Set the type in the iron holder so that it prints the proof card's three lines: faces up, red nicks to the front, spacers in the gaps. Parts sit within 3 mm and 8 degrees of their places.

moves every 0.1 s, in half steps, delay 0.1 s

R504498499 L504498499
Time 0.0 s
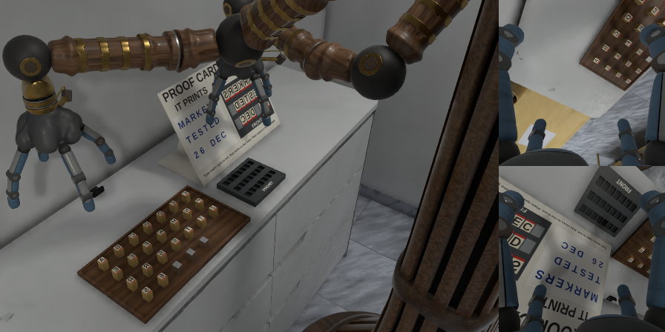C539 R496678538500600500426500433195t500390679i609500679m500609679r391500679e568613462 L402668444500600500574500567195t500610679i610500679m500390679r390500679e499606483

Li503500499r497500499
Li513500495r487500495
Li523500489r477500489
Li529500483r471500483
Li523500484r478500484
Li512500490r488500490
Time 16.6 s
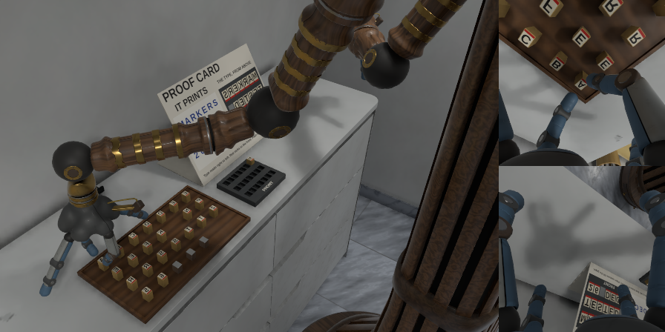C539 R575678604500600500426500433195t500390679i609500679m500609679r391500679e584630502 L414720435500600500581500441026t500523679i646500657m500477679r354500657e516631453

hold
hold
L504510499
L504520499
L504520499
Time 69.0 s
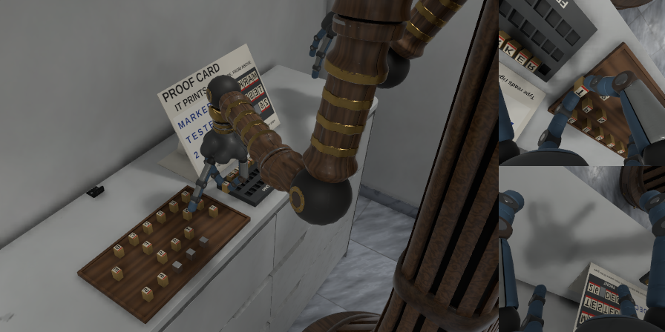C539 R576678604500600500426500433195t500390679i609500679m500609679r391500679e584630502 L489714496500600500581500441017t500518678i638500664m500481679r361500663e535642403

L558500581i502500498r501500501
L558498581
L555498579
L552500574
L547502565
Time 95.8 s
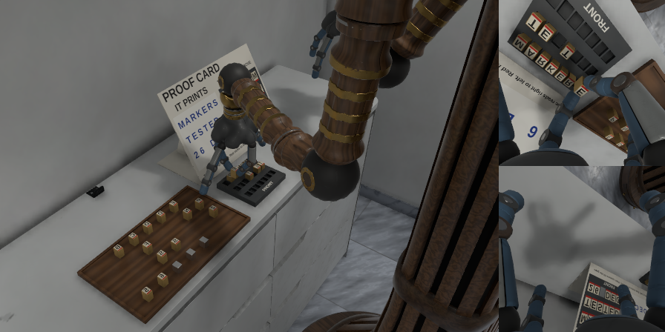C539 R576678604500600500426500433195t500390679i609500679m500609679r391500679e584629502 L495714512499600500581501441016t500518679i637500664m500482680r363500664e541643418

L520510507
hold
hold
L502498498
L502500498
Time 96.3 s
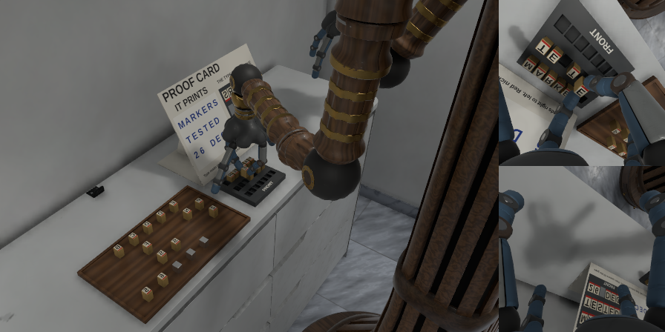C539 R576678604500600500426500433195t500390679i609500679m500609679r391500679e584629502 L500716514500600500581500441016t500518679i637500664m500482680r363500664e541643418

L504508499
L504518499
L502520498
L502518498
L502516498
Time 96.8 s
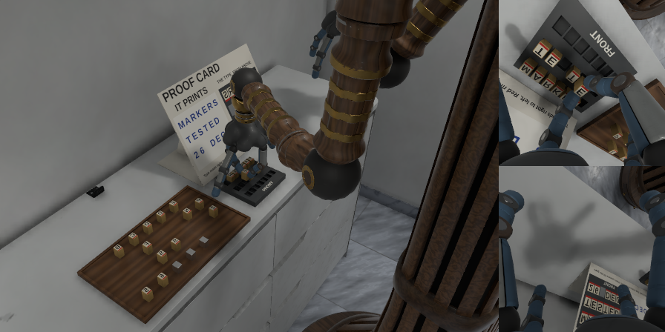C539 R576678604500600500426500433195t500390679i609500679m500609679r391500679e584629502 L500720514500600500581500441016t500518679i637500664m500482680r363500664e542643418

L500512498
hold
L502500498
hold
hold
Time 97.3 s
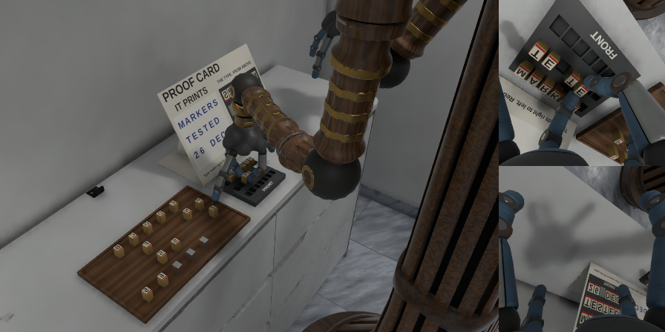C539 R576678604500600500426500433195t500390679i609500679m500609679r391500679e584629502 L500723514500600500581500441016t500518679i637500664m500482680r363500664e542643418

L502502500
L502506500t500498499m500503499
L502506498t500499500m500501500
Lt500501500m500499500
Lt500501500m500498500
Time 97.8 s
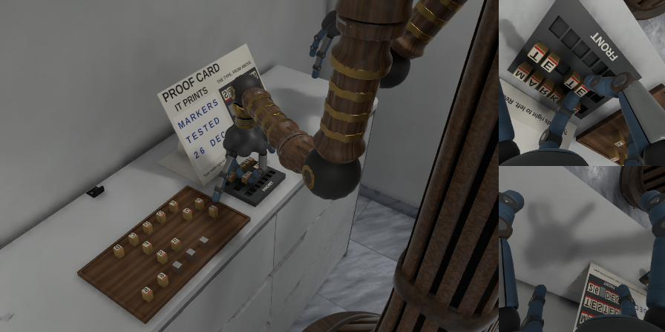C539 R576678604500600500426500433195t500390679i609500679m500609679r391500679e584629502 L501724514500600500581500441017t500518680i637500664m500482680r363500664e542643419

Lt500502499m500497500
Lt500502499m500496500
Lt500504500m500494501
Lt500503500m500493501
L502496498m500492502
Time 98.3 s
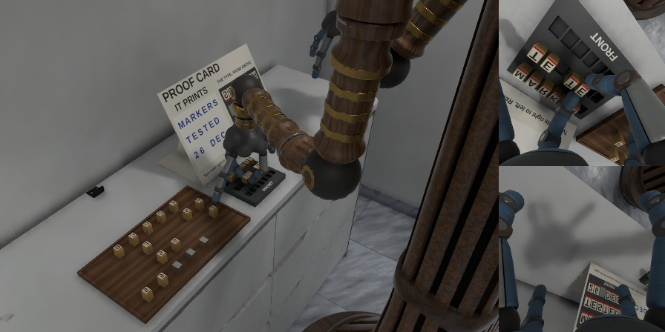C539 R576678604500600500426500433195t500390679i609500679m500609679r391500679e584629502 L501724514500600500581500441021t500522679i637500664m500481678r363500664e542643418

L502484498m500491503
L497474494m500492503
L485472474i501500499m500498501r499500499
L470478451t500499500i505500497m500503499r495500496e481500463
L457488431i506500495m500505499r494500495
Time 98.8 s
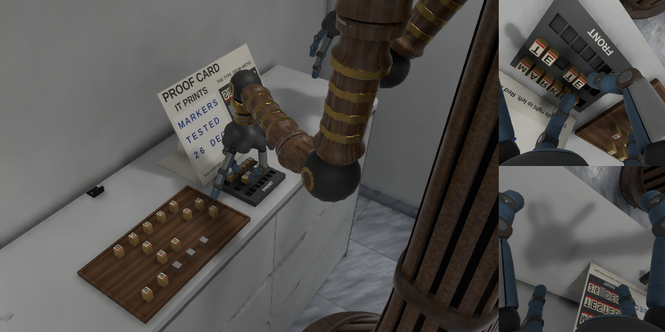C539 R576678604500600500426500433195t500390679i609500679m500609679r391500679e584629502 L499719512500600500581500441031t500524679i637500664m500472680r363500664e541643416

L451496422i506500495m500504499r494500495
L448500416r496500497
L448500420i503500498r497500498
L454500427
L460502436e486492460
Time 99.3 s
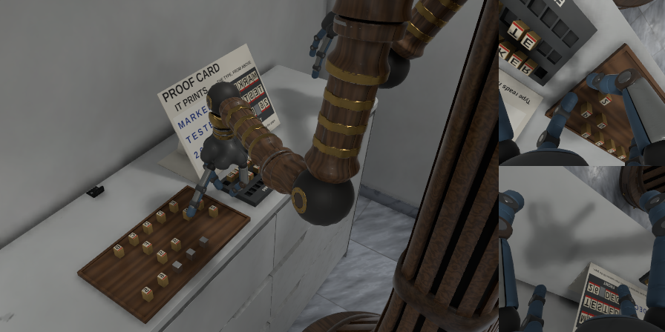C539 R576678604500600500426500433195t500390679i609500679m500609679r391500679e584630502 L486718492500600500581500441026t500523679i645500658m500477679r354500658e535641399

L471508455
L485510472
L493506485
hold
hold
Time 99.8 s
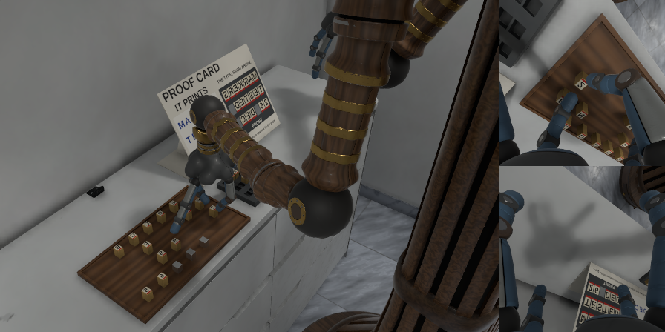C539 R575678604500600500426500433195t500390679i609500679m500609679r391500679e584630502 L478720481500600500581500441026t500523679i646500658m500477679r354500658e533640392

hold
hold
hold
hold
L504498501
hold
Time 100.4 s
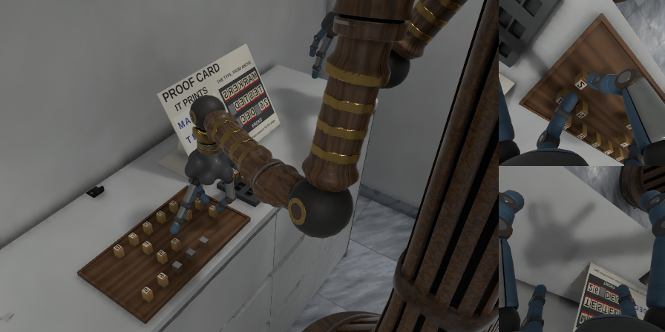C539 R575678604500600500426500433195t500390679i609500679m500609679r391500679e584630502 L478720481500600500581500441026t500523679i646500658m500477679r354500658e533640392

hold
hold
L502510498
L504522497
L504520499
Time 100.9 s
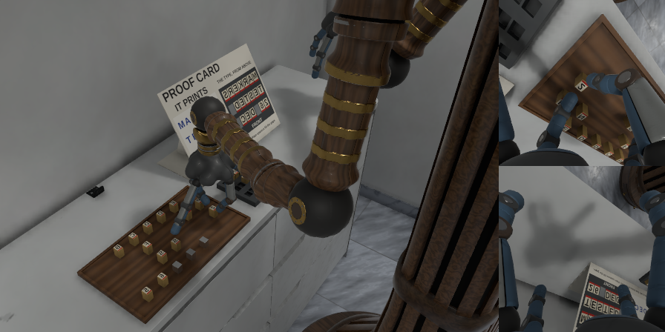C539 R576678604500600500426500433195t500390679i609500679m500609679r391500679e584630502 L479721481500600500581500441026t500523679i646500658m500477679r354500658e533640392

L502512500
L502506500
hold
hold
L502498498t500496500m500504500
Lt500494500m500506500
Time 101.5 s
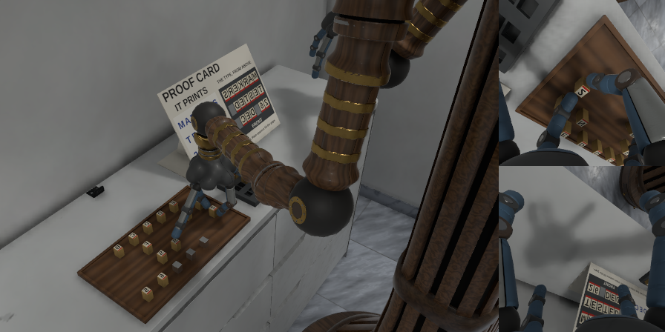C539 R576678604500600500426500433195t500390679i609500679m500609679r391500679e584630502 L479724481500600500581500441026t500523679i646500658m500477679r354500658e533640393

Lt500494499m500506499
Li499500501m500505498r501500501
L502496500i497500502r503500502
L502484500i496500503r503500503
L504468501i497500503r503500502
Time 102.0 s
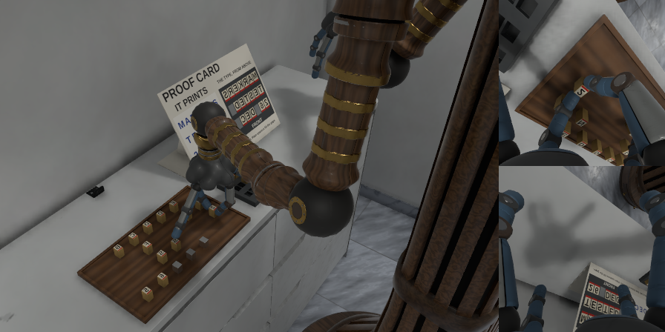C539 R576678604500600500426500433195t500390679i609500679m500609679r391500679e584630502 L479724481500600500581500441017t500518679i644500659m500481679r356500659e533640393

L517456513i495500504r505500504
L532450529
L550466550e502506530
L563488564i498500501r502500502
L568498571
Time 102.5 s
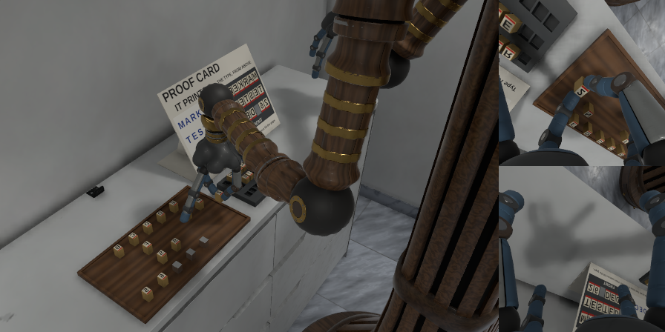C539 R576678604500600500426500433195t500390679i609500679m500609679r391500679e584630502 L485714487500600500581500441017t500518679i638500664m500481679r362500664e534641395

L571498572
L571498572r499500499
L570498568
L570498568
L568500569t500498498r501500500
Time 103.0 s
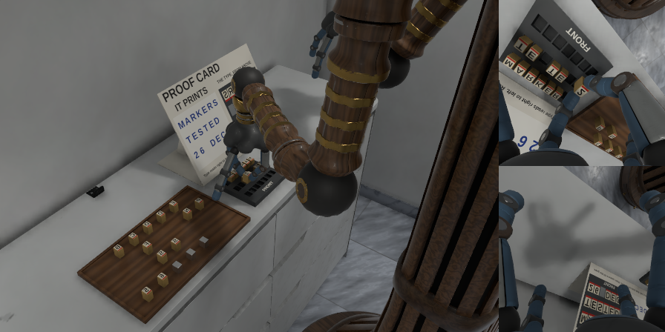C539 R576678604500600500426500433195t500390679i609500679m500609679r391500679e584630502 L503714507500600500581500441017t500518679i637500665m500481679r362500664e538643409

L563500566
L557502556
L542508539
L524512522
L510508508
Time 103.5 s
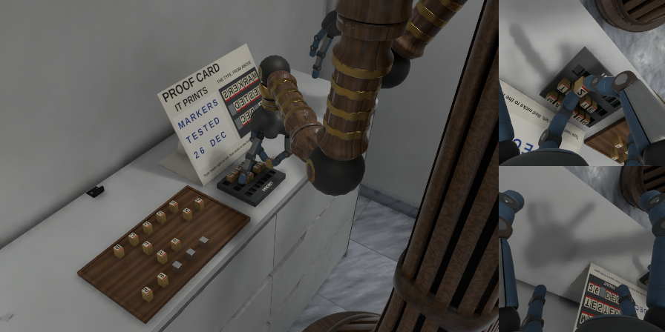C539 R576678604500600500426500433195t500390679i609500679m500609679r391500679e584630502 L519715524500600499581500441017t500518679i637500665m500482679r363500664e544643422

hold
hold
hold
hold
hold
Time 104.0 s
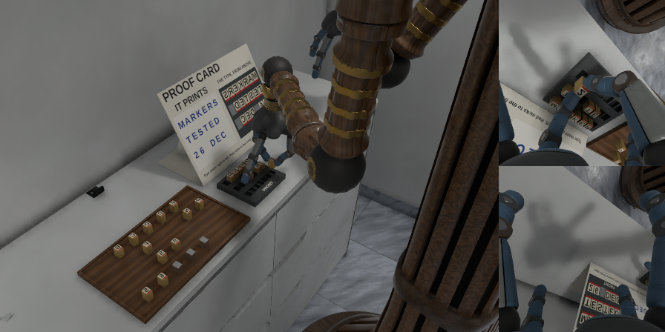C539 R576678604500600500426500433195t500390679i609500679m500609679r391500679e584630502 L520716525500600500581500441017t500518679i637500665m500482679r363500664e545643423

hold
L499500496
hold
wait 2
L502510500
L502520500
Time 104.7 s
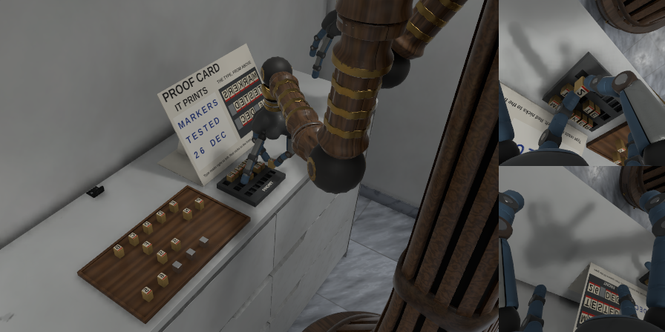C539 R576678604500600500426500433195t500390679i609500679m500609679r391500679e584630502 L520716525500600500581500441017t500518679i637500665m500482679r363500664e544643423

L502522500
L502518498
L502514498
L500510498
L502506498
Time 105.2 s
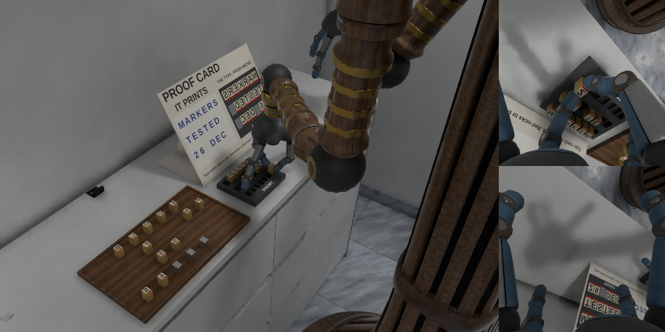C539 R576678604500600500426500433195t500390679i609500679m500609679r391500679e584630502 L520722525500600500581500441017t500518679i637500665m500482679r363500664e545643424

hold
hold
hold
L500502498
L500506498t500499500m500503499r500500501
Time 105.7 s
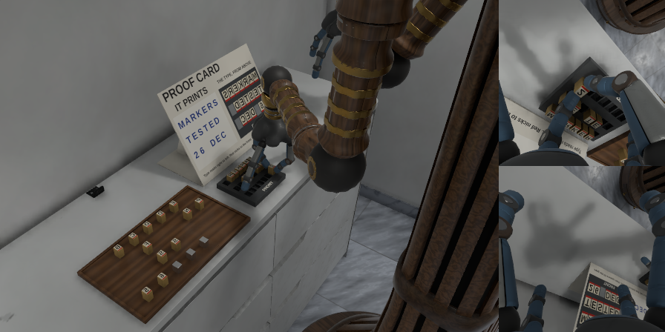C539 R576678604500600500426500433195t500390679i609500679m500609679r391500679e584630502 L520723525500600500581500441017t500518679i637500665m500482679r363500664e545643424

L502504498m500501500r500500501
Lt500500499m500499501r501500500
Lt500501499m500497500
Lt500502499m500497500
Lt500502500m500495500
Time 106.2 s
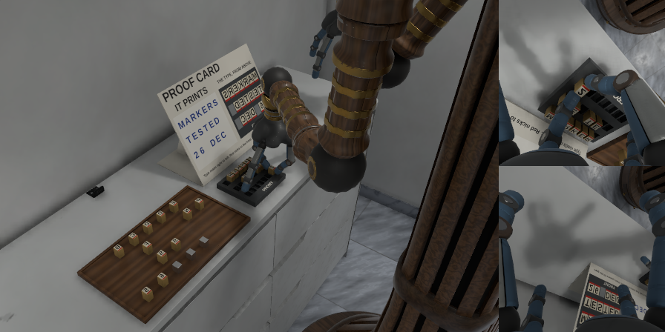C539 R576678604500600500426500433195t500390679i609500679m500609679r391500679e584630502 L520724525500600500581500441018t500520679i637500665m500482679r364500665e545643424

hold
Lt500501500m500494502
L502496498m500494502
L500484498m500493503
L493470493
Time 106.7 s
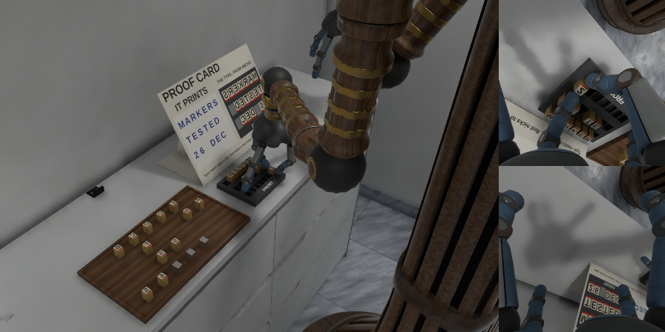C539 R576678604500600500426500433195t500390679i609500679m500609679r391500679e584630502 L520723525500600500581500441024t500522678i637500665m500479678r363500664e545643423

L469472477i502500499m500498501r498500499
L444480460i506500496m500502499r495500496
L425490447i507500495r494500496
L416496442i505500496r494500496
L414500443i503500497r496500497e484500479
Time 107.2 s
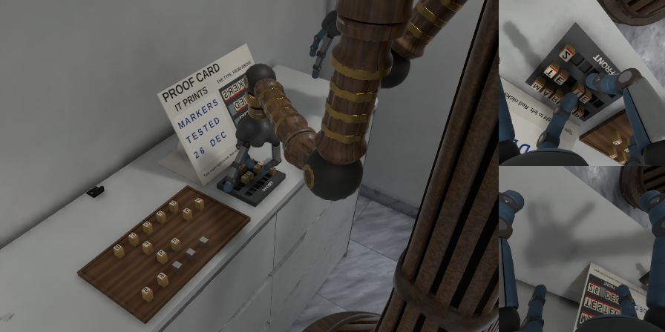C539 R576678604500600500426500433195t500390679i609500679m500609679r391500679e584630502 L507718516500600500581500441026t500522678i644500660m500477679r357500660e542643418

L414500443r498500498
L414498443i503500497
L414498441i503500497
L416500442
L416500442
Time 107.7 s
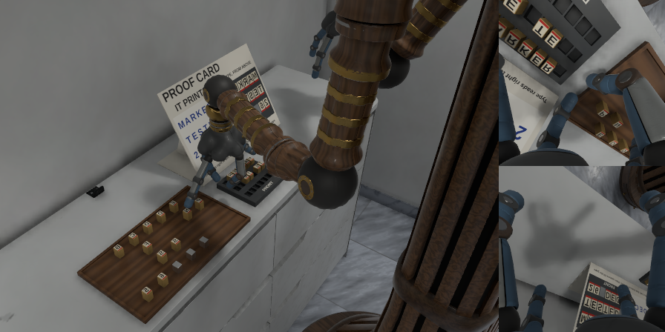C539 R576678604500600500426500433195t500390679i609500679m500609679r391500679e584630502 L482718500501600500581500441026t500522678i642500661m500477679r354500658e539643412

L414498443i503500497
L414498445
L416498444i503500497
L418498444i503500497
L423500447i503500497
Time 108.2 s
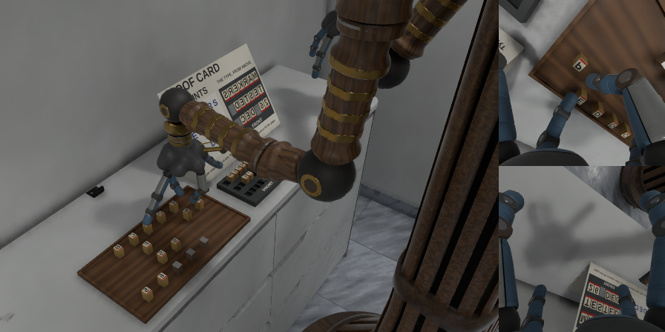C539 R576678604500600500426500433195t500390679i609500679m500609679r391500679e584630502 L458718485501600500581500441025t500522678i640500663m500477679r354500657e539643418

L430502454i506500494e496492568
L449506467i507500494
L472510481
L486506488i505500496
Li503500498
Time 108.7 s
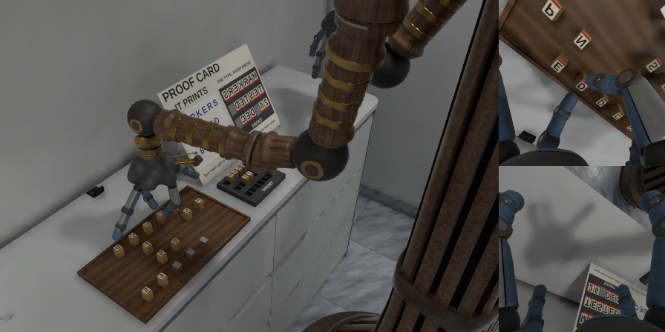C539 R575678604500600500426500433195t500390679i609500679m500609679r391500679e584629502 L444720475501600500581500441025t500522678i644500659m500477679r354500657e538641431

hold
hold
hold
hold
L504498501
hold
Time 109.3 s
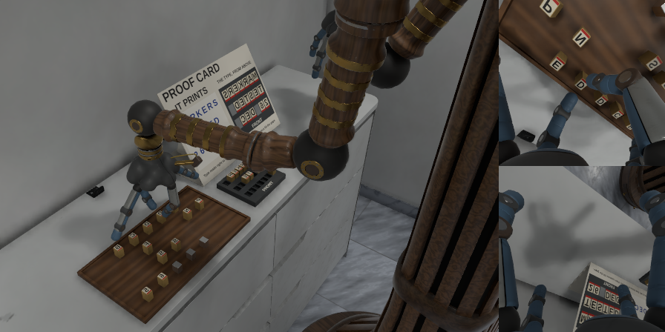C539 R576678604500600500426500433195t500390679i609500679m500609679r391500679e584629502 L443720475500600500581500441025t500522678i645500658m500477679r354500657e538641431

hold
hold
L504510499
L504520499
L504518497
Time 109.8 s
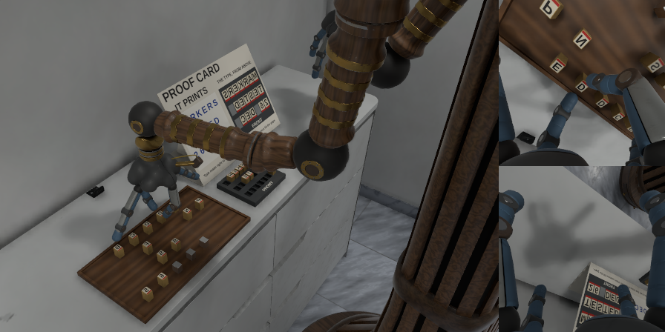C539 R576678604500600500426500433195t500390679i609500679m500609679r391500679e584629502 L444722475500600500581500441025t500522678i645500658m500477679r354500657e538641431

L502512498
L502506500
hold
hold
Lt500498501m500503500
Lt500496501m500505500
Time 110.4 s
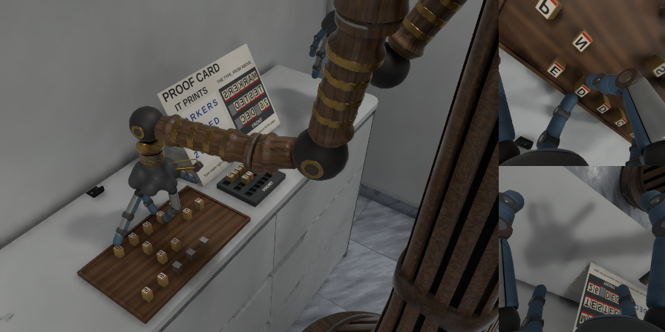C539 R576678604500600500426500433195t500390679i609500679m500609679r391500679e584629502 L444724475500600500581500441025t500522678i645500658m500477679r354500657e538641431

Lt500495500m500505500
Lt500498499m500502499
Lt500497498i499500501m500504498r503500503
Li498500502r506500505
L504496497i497500503r507500506
